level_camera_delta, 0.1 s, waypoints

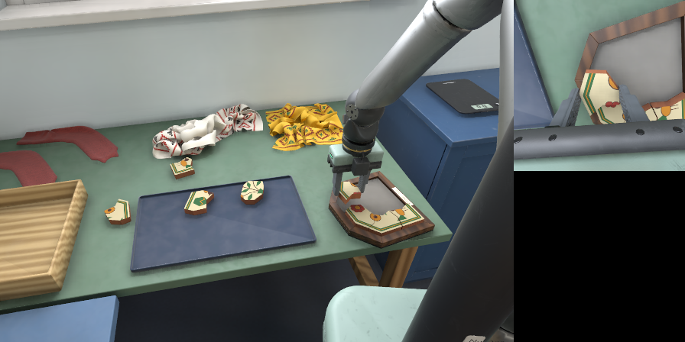R 205 580 633, -1 100 0, 99 1 14, 52. Base. Camera 650, -2 63 77, 100 3 0

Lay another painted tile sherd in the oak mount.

R504510502500506500490 B500500500
